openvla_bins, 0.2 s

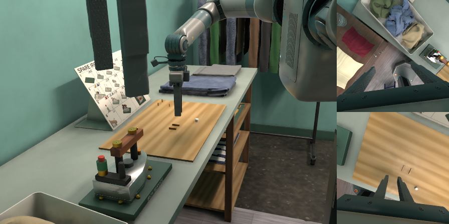R 39 -3 1302, 4 94 34, 12 -35 93, 32. L -62 -50 408, 4 93 36, -41 -31 86, 128. Base. Camera 565, -4 -93 -35

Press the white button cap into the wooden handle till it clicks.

151 129 164 128 108 121 64 128 128 128 128 128 128 255 128 128 128
